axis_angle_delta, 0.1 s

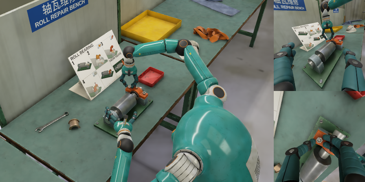R 551 -337 113, 0 0 -100, -93 -37 0, 18, tips 0 -18 146, 12 17 147, -12 17 146. L 458 -25 195, 50 -87 -7, -85 -47 -23, 126, tips 0 75 145, 12 -74 147, -12 -74 147. Base. Camera -19 957 1258, 28 -71 -65, -92 -39 2

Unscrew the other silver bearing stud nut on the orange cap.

right position: 0.0 0.0 0.0; rotation: 0.00 0.00 -1.00 30.0; gripper: 1.8; thumb: 0.0 0.0 0.0; index: 0.0 0.0 0.0; middle: 0.0 0.0 0.0
left position: 0.0 0.0 0.0
base: 0.0 0.0 0.0
